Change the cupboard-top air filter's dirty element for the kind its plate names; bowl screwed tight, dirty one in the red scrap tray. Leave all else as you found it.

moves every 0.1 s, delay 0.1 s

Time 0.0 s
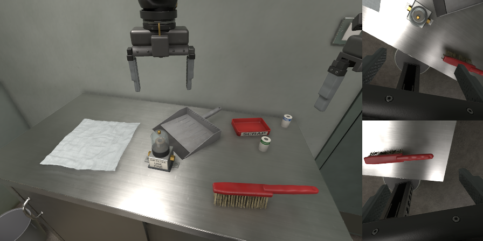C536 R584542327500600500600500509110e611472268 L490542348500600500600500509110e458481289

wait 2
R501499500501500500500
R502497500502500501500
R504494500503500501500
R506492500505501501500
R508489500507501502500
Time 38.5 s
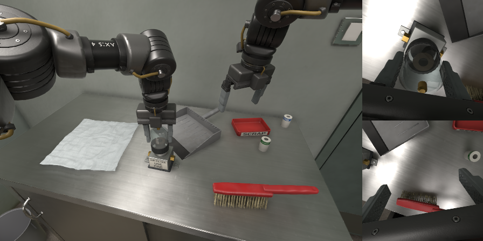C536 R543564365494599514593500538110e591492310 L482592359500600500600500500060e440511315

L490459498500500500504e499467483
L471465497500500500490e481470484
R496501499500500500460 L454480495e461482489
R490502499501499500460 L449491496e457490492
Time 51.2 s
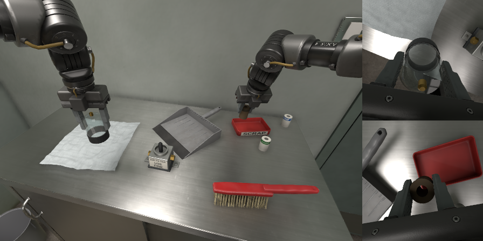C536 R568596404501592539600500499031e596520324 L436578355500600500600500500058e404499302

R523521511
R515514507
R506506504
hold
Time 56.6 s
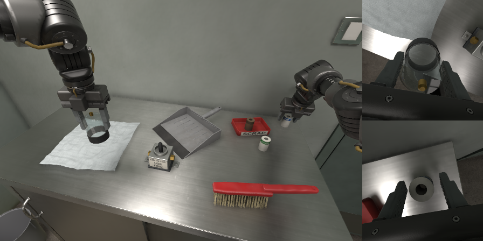C536 R621615416510592538597500475053e597544329 L436577355500600500600500500058e404499302

hold
hold
hold
hold
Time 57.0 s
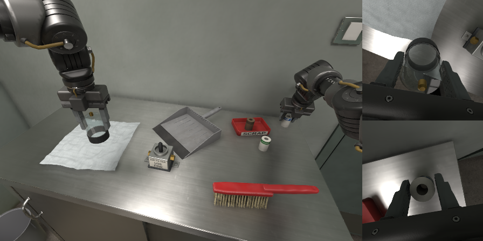C536 R621615416510592538597500475032e597544329 L436578355500600500600500500058e404499302

hold
R500500500500500500492
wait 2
R498494499
R495486498500499500500
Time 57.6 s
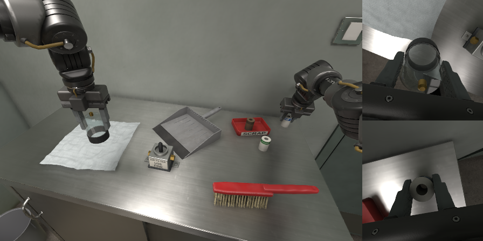C536 R621614416510592538597500475031e597544328 L436578355500600500600500500058e404499302

R490472496500498500500
R485461493500497500500
R478455490500495500500
R470456487500494500500
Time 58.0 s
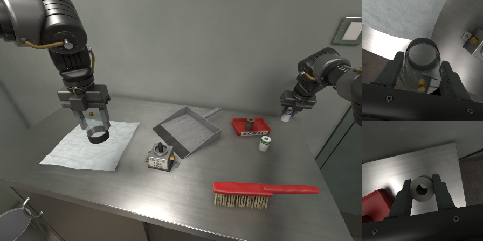C536 R615601414508592539598500479031e602533325 L436578355500600500600500500058e404499302

R461466484499492500500e514468485
R452477481499491501500e513473486
R446488479499489501500
R443494478500488501500
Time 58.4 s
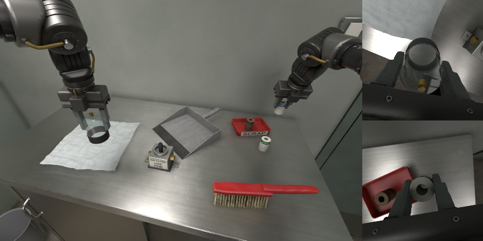C536 R598591407504592539600500491031e607523320 L436578355500600500600500500058e404499302

R443496477500488500500
R443496477500489500500
R443496477499489500500e494492500
R442497478499488501500e490491502
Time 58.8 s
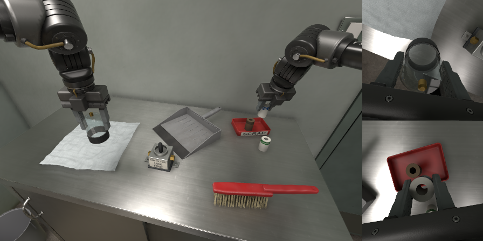C536 R576590398498592539600500506031e608520318 L436578355500600500600500500058e404499302

R443496478499488501500e487491503
R443496478500488501500e486492504
R443496478500488500500e482493506
R443496478500489500500e479493507
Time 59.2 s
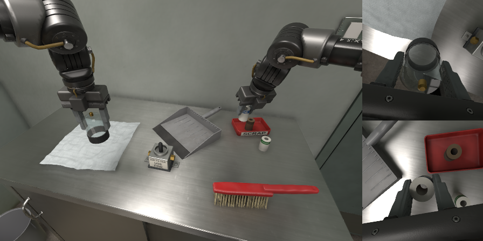C536 R557588391492592539598500520031e604517319 L436578355500600500600500500058e405499302

R442496477500489500500e476493507
R443496477500488500500e475493507
R443496477499488500500e472493507
R443496477499488501500e470493507
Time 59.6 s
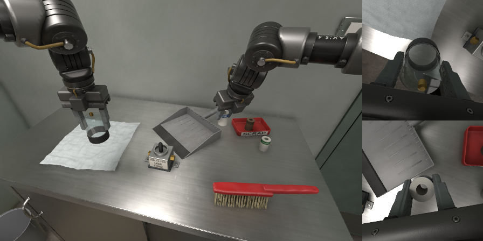C536 R532587381486592537593500537031e593514323 L436578355500600500600500500058e405499302

R443496477500489501500
R444496477500489500500
R444496477500489500500
R444496477500488500500
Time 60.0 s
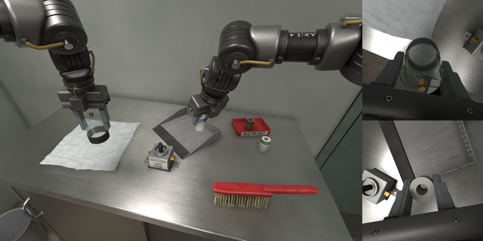C536 R510585372481592534587500550031e579512325 L436578355500600500600500500058e404499302

R444496477500488500500e461495502
R445498478500489500500e460495500
R453503481500490500500e465499500
R462509484500492501500e472504502
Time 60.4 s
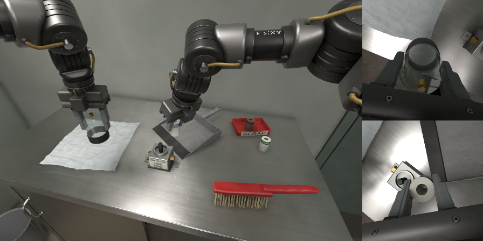C536 R489585364476592531578500562031e564510326 L436578355500600500600500500058e405499302

R474511489500494501500
R483509493
R492505497
R497502499500499500500
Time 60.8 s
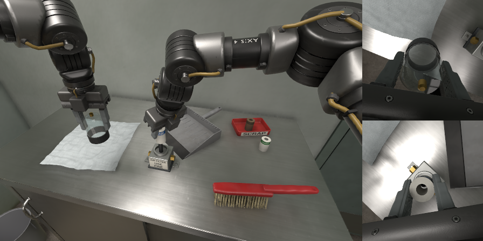C536 R482589361474592529575500566031e559512326 L436578355500600500600500500058e404499302

hold
hold
hold
R501503499
R501508499
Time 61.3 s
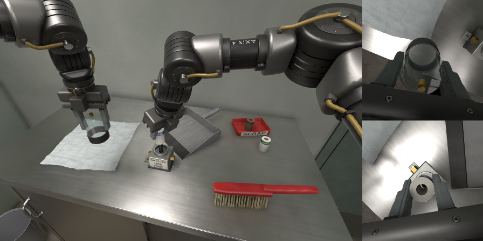C536 R481589361474592529574500567031e558513327 L436578355500600500600500500058e404499302

R501513499
R500516500500501500500
R500520500
R500525500
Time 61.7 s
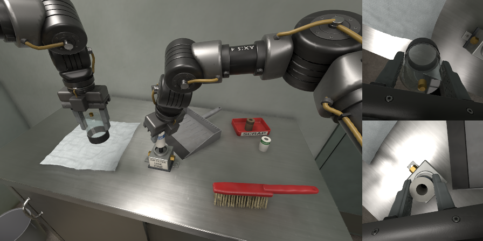C536 R481593360473592529575500566031e558516328 L436578355500600500600500500058e404499302

R500529501
R500531502
R499529502
R499526502
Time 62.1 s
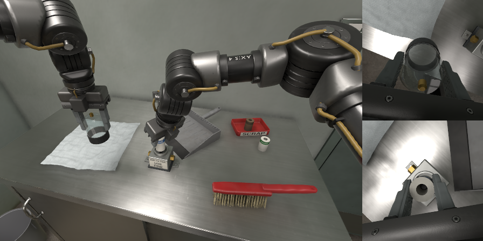C536 R481598361473591530575500566031e558520330 L436578355500600500600500500058e404499303

R499521502
R499517502
R500509501
R500504501
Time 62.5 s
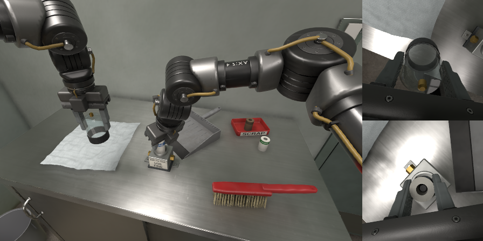C536 R481601361473591530575500566031e558521331 L436578355499600500600501500058e404499303

R501503500
hold
hold
R500502500499500499523
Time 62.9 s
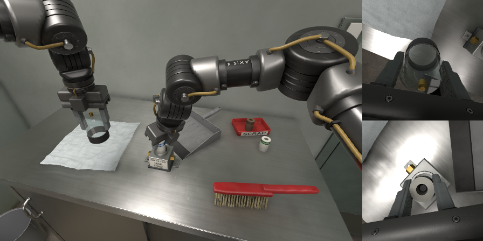C536 R482600360473592530575500566031e558521330 L436578355500600500600500500058e404499302

hold
hold
hold
R500500500
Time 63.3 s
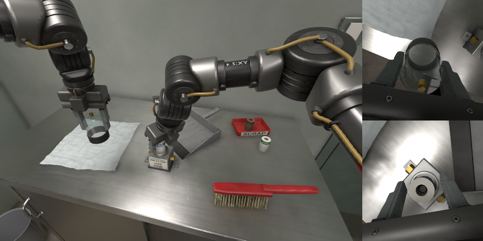C536 R482601360474592529575500566054e558521330 L436578355500600500600500500058e405499302

hold
R501499500e499495498
R501494499e501492497
R502485498
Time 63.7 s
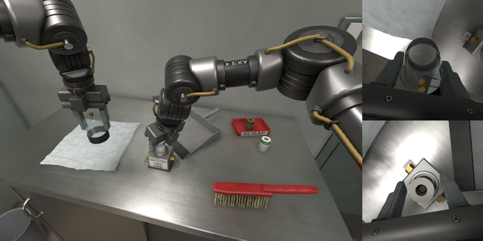C536 R482601360474592529575500566054e557521329 L436578355500600500600500500058e404499302

R504472496
R509461496500501500500
R524462498498503499500
R541469502497506497540 L501500500
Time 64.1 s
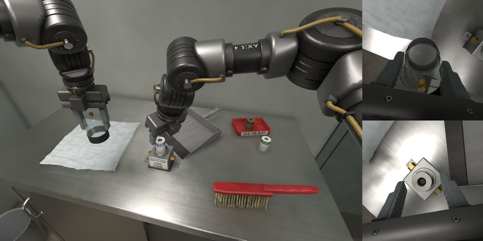C536 R485588359475592529576500565054e562512326 L437578355500600500600500500058e405499302

R554480505496509496540e536483491 L507500501500501500500
R558486507495510496540e537486491 L516500502
R559490507495510497540e538491492 L530500502
R559489507495509497527e538493491 L543500503
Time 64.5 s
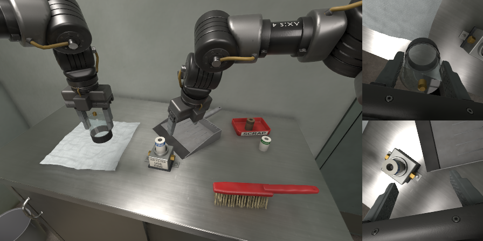C536 R504581361482595527582500557090e572507324 L440578355500600500600500499058e406499302

R559490506495509497500e534489487 L553500504500501500500
R559489507494510497500e531485484 L558499505
R555490506495509497500e527488485 L560499505500502499500
R549491506496508497500e522489486 L559500504
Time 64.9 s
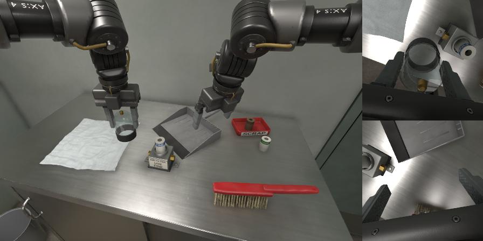C536 R529577364489597521590501544110e589502318 L463578357500600500600500498058e425500308

R537493504497506498500e514488487 L555504504
R524495503497505498500e508490491 L548507504501501500500
R511498501e503495496 L531511503
L514513502
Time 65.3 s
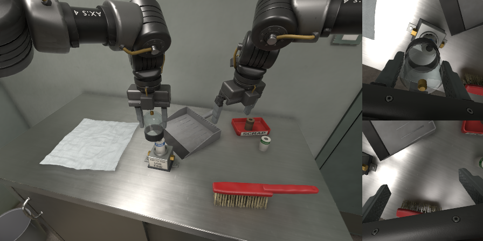C536 R540575365492598518592500539110e593499314 L481579359500600500600500496058e439502310

R499500500 L502510501500500499500
L499504500
hold
hold
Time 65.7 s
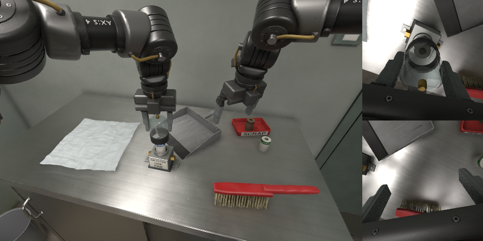C536 R540575365493598518592500538110e593499314 L483583359501600500600499496058e442504311

hold
hold
L499506500
L499512500
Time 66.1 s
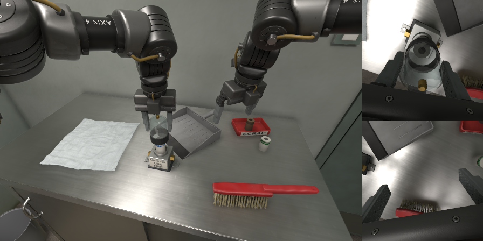C536 R540575365493598518592500538110e593499314 L483583359500600500600500496058e442505311

L499522500
L500527500
L500526500
L500519500500500500500e500508504
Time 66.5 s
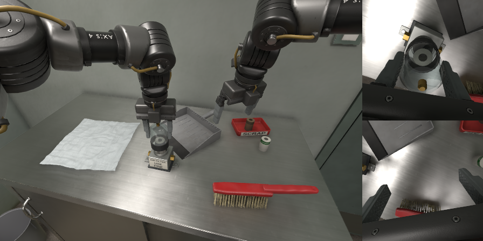C536 R540575365493598518592500538110e593499314 L483593359500600500600500496058e440510314

L500513499
L500509499500502500500
L500505499500513500500
L499502499500528500500
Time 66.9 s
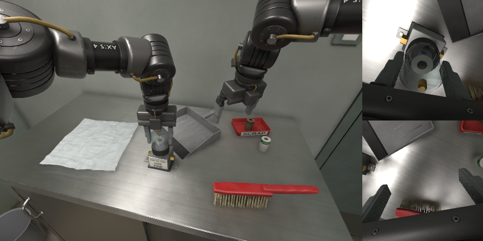C536 R540575365493598518592500538110e593499314 L482596359500600500600500491058e440511315

L499502499500543500500
L499502499500553500500
L499502499500557501500e507487493
L499502499500559501500
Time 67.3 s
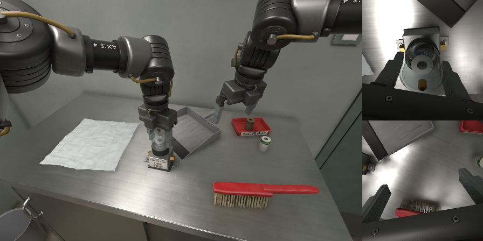C536 R540575365493598518592500538110e593499314 L483596359500600500575500433058e442508313

L499502500500559501500
L498502500500560501500e504495497
L498502500500560501500e502499499
L498502500500559501500e500502501
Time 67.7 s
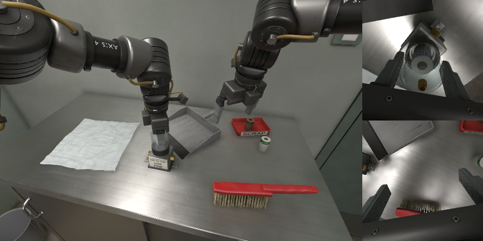C536 R540575365493598518592500538110e593499314 L483596359500600500505500400058e443505312

L498502500500558501500e500502501
L498502501500559501500
L498502501501560500500e500500500
L498502501501559500500e498501501
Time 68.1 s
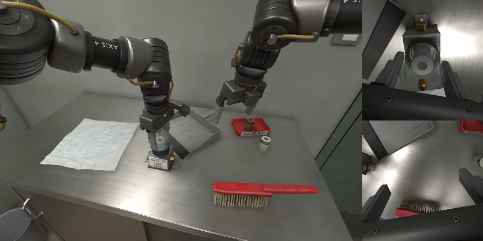C536 R540575365493598518592500538110e593499315 L483596359500600500433500425058e443505312

L498502501501559500500
L499502501501559500500e500499500
L499502501501559500500e499502501
L499502501501559500500e497503502
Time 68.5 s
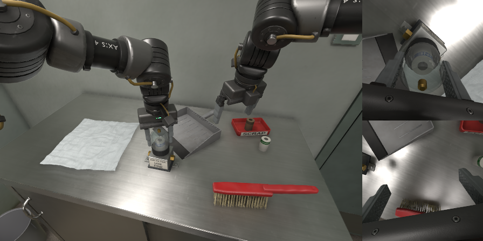C536 R540575365493598518592500538110e593499314 L483596359500600500400500494058e443505311

L499502502501559500500e498501501
L499502501501560500500e499501501
L500502501500559500500e498502501
L500502501500559499500
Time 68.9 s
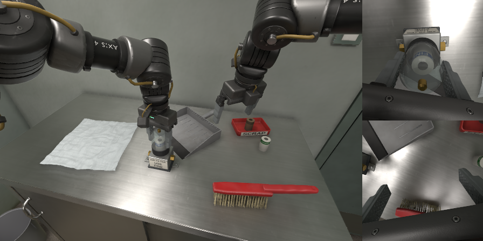C536 R540575365493598518592500538110e593499314 L483596359500600500424500565058e443505312

L500502501500560499500e500499500
L500502501500560499500e499501501
L500502501500560499500e497503502
L500502501500560499500e499502501
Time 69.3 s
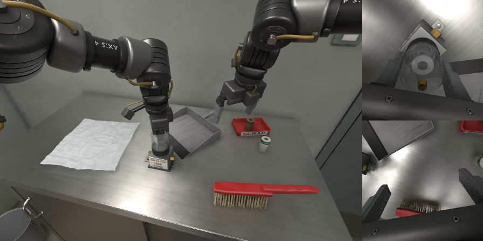C536 R540575365493598518592500538110e593499314 L482597359500600500493500600058e443505311

L500502500500559499500e499501501
L501502500500560500500
L500502500500559500500
L500502500500555500500
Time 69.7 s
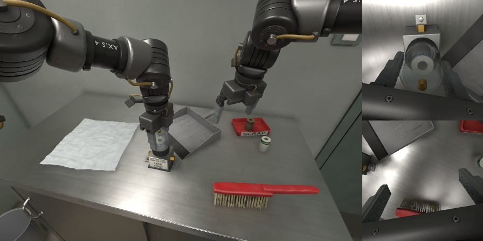C536 R540575365493598518592500538110e593499314 L483597359500600500565500576058e445503310

L500502499500537500500
L500502499499517500500
hold
hold
